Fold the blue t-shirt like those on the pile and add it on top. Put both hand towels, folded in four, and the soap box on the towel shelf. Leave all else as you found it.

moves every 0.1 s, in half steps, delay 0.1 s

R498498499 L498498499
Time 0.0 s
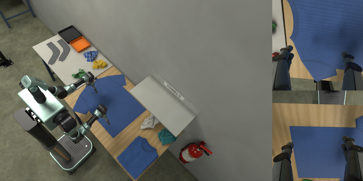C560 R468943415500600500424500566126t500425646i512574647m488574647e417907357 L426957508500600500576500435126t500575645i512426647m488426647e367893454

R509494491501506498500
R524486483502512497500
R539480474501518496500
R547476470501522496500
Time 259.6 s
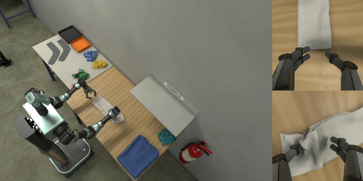C560 R487981440482597518449475583075t500451645i512543646m488543646e441930373 L429973489541588477430514430039t500529646i512472647m488472647e350936447

R497496500505500506500t500496501i500504500m500504500 L525518486
R497496500506500505500t500496501i500505500m500505500 L523524485
R496494502506500505500i500504500m500504500 L523528485
R496496502505500506500 L522524486
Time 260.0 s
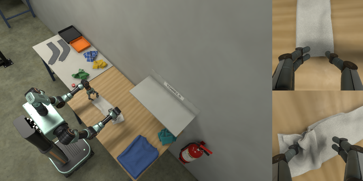C560 R486980441479595522450470582084t500446645i512548646m488548646e442929372 L435977487539588473429510430039t500529646i512472647m488472647e355934447

L514514491
Rt500501500 L505504496
R497498500
Rt500502500
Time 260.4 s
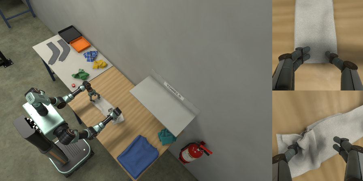C560 R486980441476594523451467581088t500445646i512550646m488550646e443929372 L439980485539588473429510430039t500529646i512472647m488472647e357933446

Rt500503500
R497500500t500503500
Rt500503500
Rt500503500 L497502500
L497506500
L498508499
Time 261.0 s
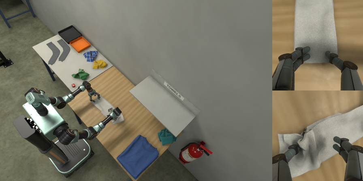C560 R486980441476594524451467581085t500448645i512550646m488550646e443929372 L438981485539588473429511430039t500529646i512472647m488472647e357933446

L498508499
L498508499
Rt500501501 L498508499
L498508499
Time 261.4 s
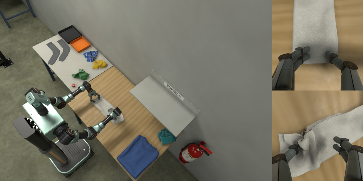C560 R486980441476594524451467581084t500449645i512550646m488550646e443929372 L438983485539588473429511430039t500529646i512472647m488472647e357933446

L498498499
hold
Lt500501500
hold
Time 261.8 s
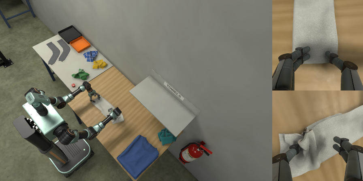C560 R486980441476594524451467581084t500449646i512550646m488550646e443929372 L438983485539588473429510430039t500529645i512472647m488472647e357933446

hold
Rt500500499
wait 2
R498502499 L497502500
Rt500499500 L494502505
L489502512
